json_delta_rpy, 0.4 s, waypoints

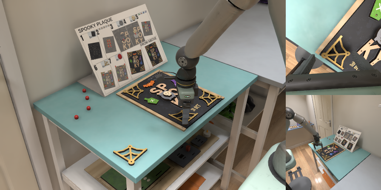R 462 -40 848, 1 0 -100, 70 -72 0, 98. Base. Camera -39 721 1537, 56 -61 -56, -74 -67 -1

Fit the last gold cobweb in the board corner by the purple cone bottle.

{"arm": {"position": {"x": 14.9, "y": 157.0, "z": 13.0}, "rotation": {"roll": -0.3, "pitch": 0.4, "yaw": 2.2}}}
